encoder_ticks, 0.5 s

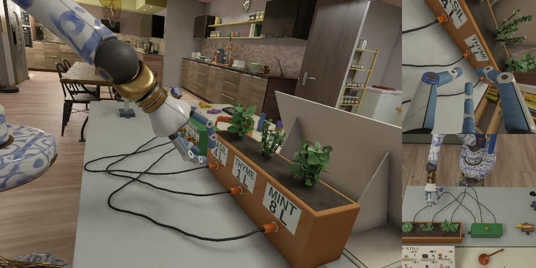R joints 67 35 46 104 18 13 3, 620 -224 167, 71 8 -70, 44 -83 35, 30, tips 0 -23 147, 20 11 147, -20 11 147. Torso joints 487. Base. Camera 487 -693 376, 24 91 -33, 97 -22 11
2812,2446,2569,3236,2253,2199,2080,30,0,-23,147,20,11,147,-20,11,147,487,0,0,2048

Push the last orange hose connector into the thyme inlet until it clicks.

2814,2445,2571,3235,2253,2205,2080,30,0,-23,147,20,11,147,-20,11,147,487,0,0,2048
